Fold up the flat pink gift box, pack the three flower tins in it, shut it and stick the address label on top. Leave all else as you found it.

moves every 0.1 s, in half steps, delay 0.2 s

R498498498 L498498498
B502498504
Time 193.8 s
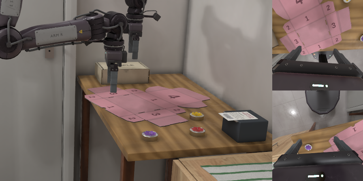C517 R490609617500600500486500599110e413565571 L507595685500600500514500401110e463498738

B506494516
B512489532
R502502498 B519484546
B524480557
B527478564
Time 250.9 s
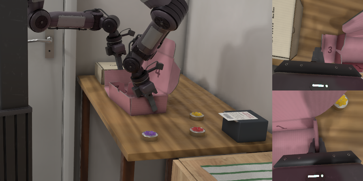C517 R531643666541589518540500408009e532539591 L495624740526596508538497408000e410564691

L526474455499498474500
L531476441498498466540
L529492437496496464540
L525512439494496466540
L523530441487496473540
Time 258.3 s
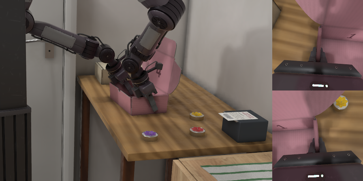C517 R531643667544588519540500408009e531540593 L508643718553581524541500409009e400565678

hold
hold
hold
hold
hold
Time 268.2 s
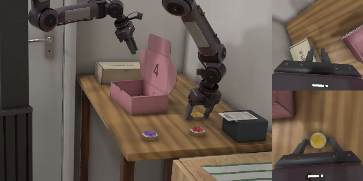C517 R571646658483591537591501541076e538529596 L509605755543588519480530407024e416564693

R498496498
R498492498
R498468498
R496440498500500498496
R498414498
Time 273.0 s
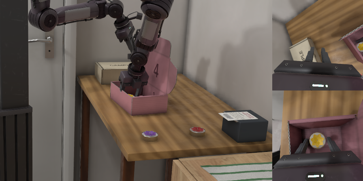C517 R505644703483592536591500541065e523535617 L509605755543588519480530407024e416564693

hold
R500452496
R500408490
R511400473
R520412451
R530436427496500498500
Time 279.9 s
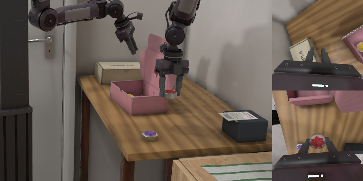C517 R540619637500600499591500541053e548509576 L509605755543588519480530407024e416563693

R446500587
R450500588
R454500590 L498498498
R458502590
R460510588
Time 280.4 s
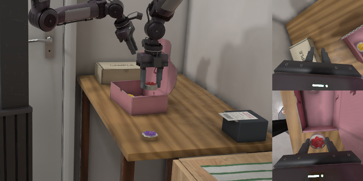C517 R524619661500600499591501541053e544514600 L509605755543588519480530407024e416563693

R460522584
R466544572
R475566553
R487584527
R496590508
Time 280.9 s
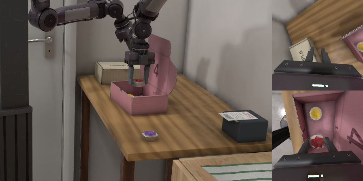C517 R513625685500600499591501541053e530520623 L509605755543588519480530407024e416563693

R500570498
R502542496502500500512
R502518496
R500504496
hold
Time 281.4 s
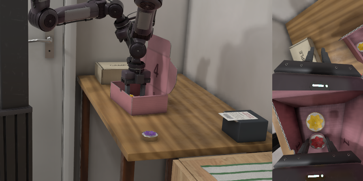C517 R511645689500600499591501541053e516530630 L509605755543588519480530407024e416563693

hold
hold
hold
hold
hold
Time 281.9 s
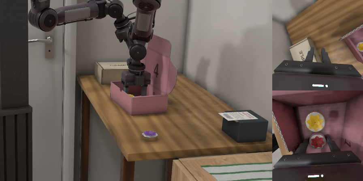C517 R511645689500600500591501541065e516531630 L509605755543588519480530407024e416563693

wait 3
R500498494
hold
R500498494
hold
R498498496
R498490498
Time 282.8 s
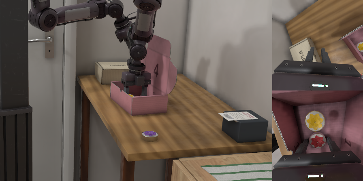C517 R512645689500600500591501541065e516531630 L509605755543588519480530407024e416563693

R498456496
R500418492
R503408476
R506418456
R509440430
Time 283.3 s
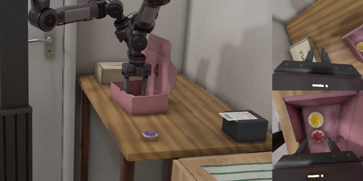C517 R512633688500600500591500541065e523526627 L509605755543588519480530407024e416563693

R512460411500500500511
R513478401
R513488401
R513494401
R515496401
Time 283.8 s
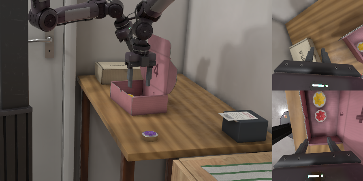C517 R515621667500600500591500541072e540517609 L509605755543588519480530407024e416564693

R515500401
R515502401
R513504401
R513504401
R515504401
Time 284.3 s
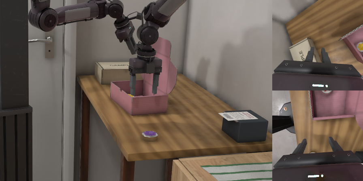C517 R519621640500600500591500541076e547514584 L509605755543588519480530407024e416563693

R515506403
R513508403
R513514405
R510530418
R507544436e487498469
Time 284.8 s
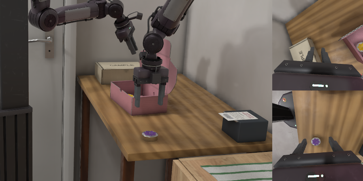C517 R523623612500600500591500541076e544509558 L509605755543588519480530407024e416563693

R504530464e496500494
R502508490e500500502
Re500502502
hold
hold
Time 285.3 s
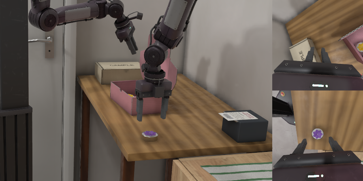C517 R525630601500600500591500541076e541507549 L509605755543588519480530407024e417563693

hold
hold
R498500504
R498500506
hold
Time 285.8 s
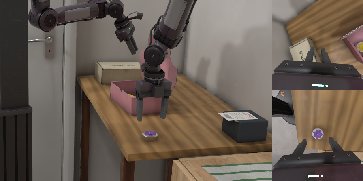C517 R525630601500600500591500541076e541508549 L509605755543588519480530407024e416564693

hold
hold
R498530498
R498562498e495544520
R496574498e493552524
R498568498
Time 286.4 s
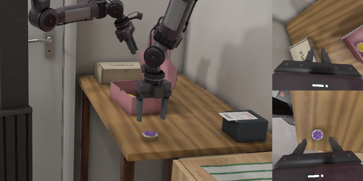C517 R525632602500600500591500541076e541509550 L509605755543588519480530407024e416564693

R498540498
hold
R498498500
R498498500500500500473
hold
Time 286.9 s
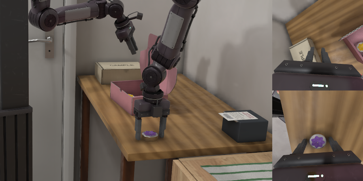C517 R525646601500600500591500541076e540518555 L509605755543588519480530407024e416563693

hold
hold
hold
hold
R498494500
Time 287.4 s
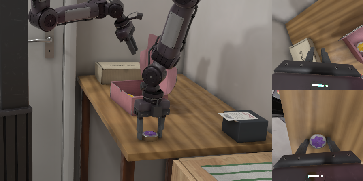C517 R525646601500600500591501541056e540518555 L509605755543588519480530407024e416563693

R498468500
R498436500
R498412498
R498406498
R498438500
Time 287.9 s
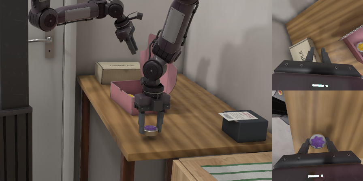C517 R525639602500600500591500541053e540514552 L509605755543588519480530407024e416563693

hold
R500498500
hold
R498498500500500498500
hold
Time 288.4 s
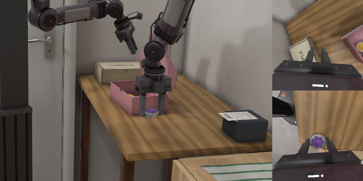C517 R525626601499600500591501541053e539508546 L509605755543588519480530407024e416563693

R499486512
R504462534
R511456561
R516472583
R517488595
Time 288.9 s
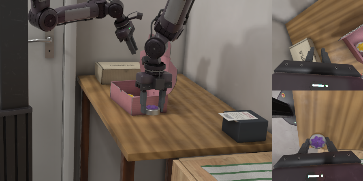C517 R525622605500600500591500541053e540507547 L509605755543588519480530407024e416563693

R513496597
R509496595e519510595
R501496594e511510597
R493498596
R483498595
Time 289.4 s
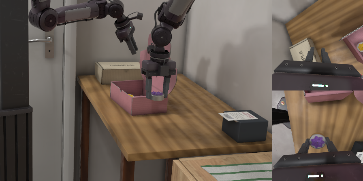C517 R530619630500600500591500541053e547510569 L509605755543588519480530407024e416564693

R475500593
R468502589
R464506586
R462514584
R466534574
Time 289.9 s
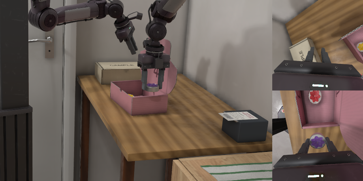C517 R525619656500600499591500541053e545515594 L509605755543588519480530407024e416563693

R475560555
R484580531
R494590510
R500578498
R502554496
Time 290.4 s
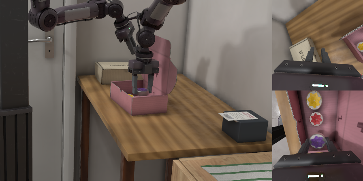C517 R518632675500600499591500541053e534524614 L509605755543588519480530407024e416563693

R500528496502500500512
R498510496
hold
hold
R500498496
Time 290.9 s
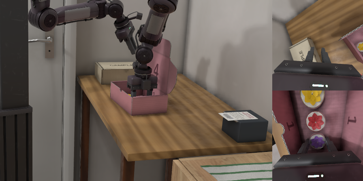C517 R518645675500600500591500541053e528530617 L509605755543588519480530407024e416563693

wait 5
R500498496
hold
hold
hold
R498456496
R498412496
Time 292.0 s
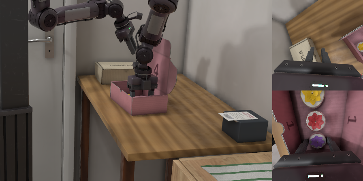C517 R518645675500600500591500541065e528530616 L509605755543588519480530407024e416563693

R502394496
R500404496
R500440496498500500500
R500478496
hold
